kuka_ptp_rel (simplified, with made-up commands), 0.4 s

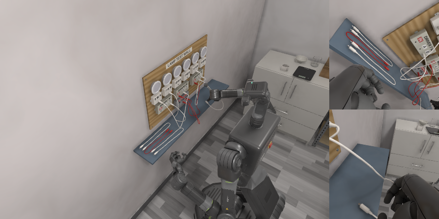R joints 49 58 -55 114 27 -112 146, 464 -394 961, 47 -6 -88, -16 -99 -2, 9, tips 18 30 106, 18 64 108, 6 44 74, -10 41 66, -21 40 59. L joints -20 19 28 130 91 -69 48, 313 204 1009, 7 -100 -6, -94 -9 32, 9, tips 18 -30 106, 17 -65 108, 6 -43 74, -10 -40 66, -21 -39 60. Torso joints 338. Base. Camera -183 877 2149, 50 -54 -68, -77 -64 -5

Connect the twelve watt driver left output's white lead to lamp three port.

R: PTP_REL {A1 -1.59, A2 -1.87, A3 -2.11, A4 -7.10, A5 -3.33, A6 6.31, A7 -0.32}
L: PTP_REL {A1 -0.04, A2 -0.01, A3 0.05, A4 -0.03, A5 0.07, A6 -0.02, A7 -0.08}
L: GRIP(9.5)
